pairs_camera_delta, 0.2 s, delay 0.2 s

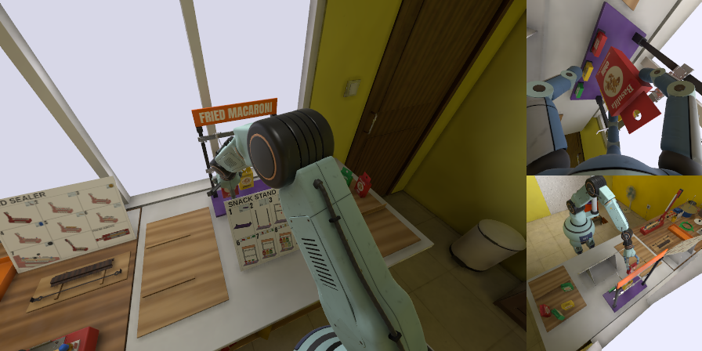R -146 43 837, -11 34 94, -32 -90 29, 88, tips 0 -58 147, 43 23 147, -43 22 147. Base. Camera 1578, 0 -75 -66

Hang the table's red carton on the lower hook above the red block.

position x=-3 y=+25 z=+31 rotation rx=+0.1 ry=+0.1 rz=-0.6 grip=-15 thumb thumb_x=+0 thumb_y=+0 thumb_z=+0 index index_x=-9 index_y=-1 index_z=-1 middle middle_x=+9 middle_y=-2 middle_z=-1 | base forward=+0 left=+0 turn_left=+0.0
